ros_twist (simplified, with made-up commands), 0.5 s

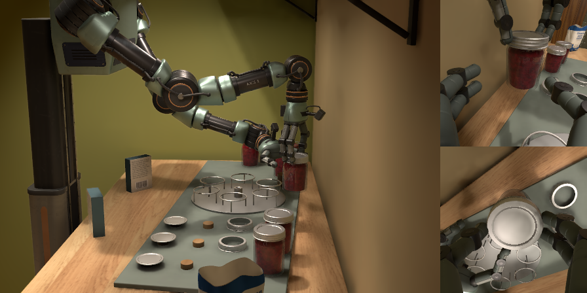R 627 -135 198, 0 0 -100, -49 -87 0, 63, tips 0 -39 145, 12 41 147, -12 40 147. L 613 -56 151, 41 -90 -12, -91 -41 0, 80, tips 0 48 145, 12 -48 147, -12 -49 147. Base. Camera 541 -1708 587, -8 97 -23, 100 8 -1

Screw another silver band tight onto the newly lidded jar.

right_twist: {linear: {x: -0.123, y: -0.194, z: -0.047}, angular: {x: 0.01, y: -0.01, z: 0.65}}
right_gripper: {position: 0.048}
right_thumb: {thumb_x: 0.000, thumb_y: 0.000, thumb_z: 0.000}
right_index: {index_x: 0.000, index_y: 0.000, index_z: 0.000}
right_middle: {middle_x: 0.000, middle_y: 0.000, middle_z: 0.000}
left_twist: {linear: {x: -0.127, y: 0.220, z: -0.021}, angular: {x: -0.01, y: -0.01, z: 0.30}}
left_gripper: {position: 0.080}
left_thumb: {thumb_x: 0.000, thumb_y: 0.000, thumb_z: 0.000}
left_index: {index_x: 0.000, index_y: 0.003, index_z: 0.000}
left_middle: {middle_x: 0.000, middle_y: 0.003, middle_z: 0.000}
cmd_vel: {linear: {x: 0.000, y: 0.000}, angular: {z: 0.000}}
